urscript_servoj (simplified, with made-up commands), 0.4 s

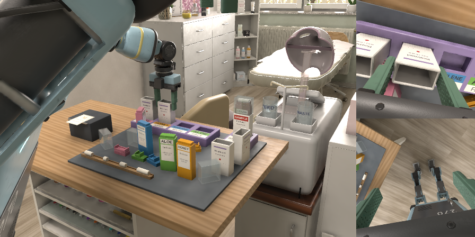R joints 154 -2 -83 55 -57 115 -112, 431 32 506, 0 0 -100, 0 -100 0, 110. L joints -38 114 23 47 127 -70 14, 432 734 105, 0 1 -100, 73 -68 -1, 62. Torso joints 436. Base. Camera 288 -479 534, 14 92 -37, 99 -17 -4
right: servoj([2.6823, -0.0402, -1.4477, 0.9640, -0.9954, 2.0088, -1.9600])
right: rq_move(0)
left: servoj([-0.6626, 1.9836, 0.4092, 0.8205, 2.2093, -1.2252, 0.2524])
left: rq_move(112)
set_torso([0.436])
set_base([0.000, 0.000, 0.0000])

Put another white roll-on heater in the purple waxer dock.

right: servoj([2.6826, -0.0389, -1.4473, 0.9660, -0.9949, 2.0086, -1.9590])
left: servoj([-0.6292, 1.9800, 0.4007, 0.8303, 2.1930, -1.2408, 0.2604])
left: rq_move(86)
set_base([0.000, 0.000, 0.0003])
